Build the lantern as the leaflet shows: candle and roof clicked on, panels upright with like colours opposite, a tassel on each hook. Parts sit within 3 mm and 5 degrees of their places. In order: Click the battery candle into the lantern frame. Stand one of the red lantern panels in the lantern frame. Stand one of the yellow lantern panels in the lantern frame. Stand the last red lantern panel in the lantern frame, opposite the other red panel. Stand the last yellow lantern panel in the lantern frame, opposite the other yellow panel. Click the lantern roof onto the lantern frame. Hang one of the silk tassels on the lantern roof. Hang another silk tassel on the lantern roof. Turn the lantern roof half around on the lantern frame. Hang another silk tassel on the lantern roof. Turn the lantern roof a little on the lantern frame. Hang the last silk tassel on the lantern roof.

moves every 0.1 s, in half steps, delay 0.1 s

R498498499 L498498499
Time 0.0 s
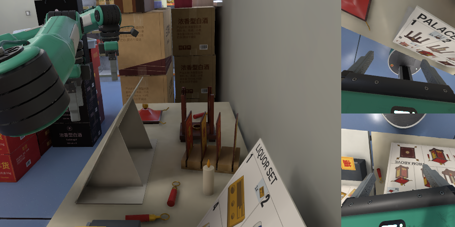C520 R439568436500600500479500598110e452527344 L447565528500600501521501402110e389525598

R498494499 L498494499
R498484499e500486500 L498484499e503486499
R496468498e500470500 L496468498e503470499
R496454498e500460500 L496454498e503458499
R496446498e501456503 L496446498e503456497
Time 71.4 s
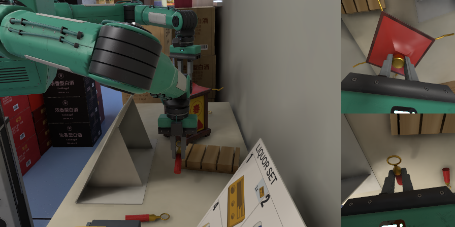C520 R505611454500600502599500489016e482522369 L515573535499600502415499553027e458513607

R520446589578494492500e464524462
R520444594578494492500e472534475
R519444596575494493500e482544490
R516450594570494496500e493552506
R513460586561496496500
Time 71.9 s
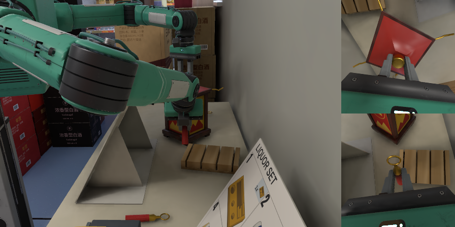C520 R511597478503576565600500496016e474528360 L515573535499600502415498553027e458513608

R507476564541498496500
R500490539524500500500
R498496519511500500500
hold
hold
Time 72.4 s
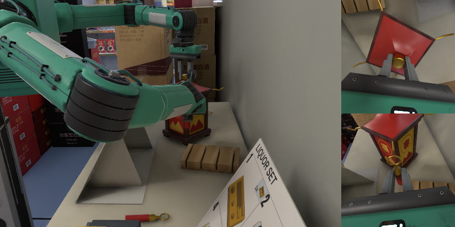C520 R513591492502551586600500498016e473539363 L515573535499600502415498553027e458513608

hold
hold
hold
R495498502
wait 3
R495500511
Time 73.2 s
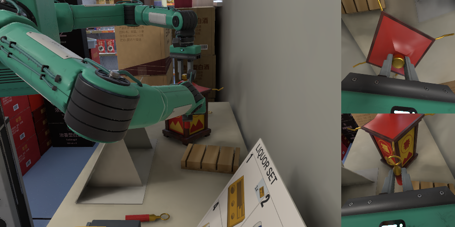C520 R513592493502551586600500498016e473539363 L515573535499600502415498553027e458513608

R494502524502500501500
R496506529
R498508530
R497508527
R498508525
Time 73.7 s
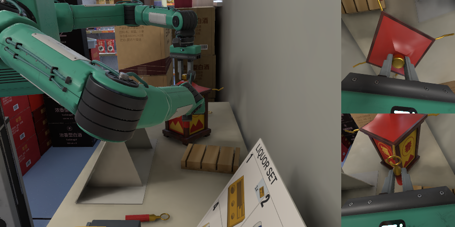C520 R513594499502550587600500498016e476541367 L515573535499600502415498553027e458513608

R497510523
R496512520
R498512514
R498508510
hold
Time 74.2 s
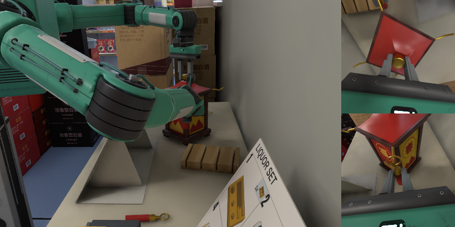C520 R513597504502550586600500498016e479543372 L515573535499600502415499553027e458513608

R497500501
hold
hold
R496496500500500500524
hold
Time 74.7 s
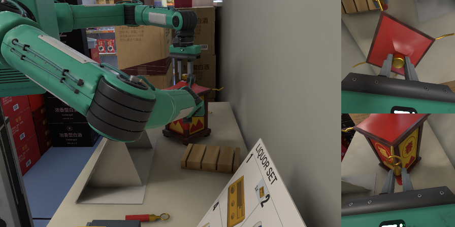C520 R513597504502550587600500498016e479544372 L515573535499600502415499553027e458513608

hold
hold
R497498501
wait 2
R495484476
R497472446498502499500 L496490500
R510484417489514500500 L496478498
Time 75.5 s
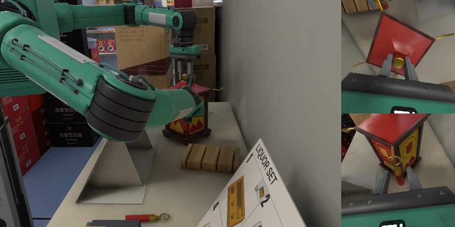C520 R513596502502550586600500498040e478543371 L515573536499600502415498553027e458513607

R524506401478526501500 L496468498
R534534393470538504500 L498472499499496497500
R536552392466546509500 L499484502499492497500
R522552385461550514500 L500492504500484500500
R503542373460554517500 L503492503499474502500
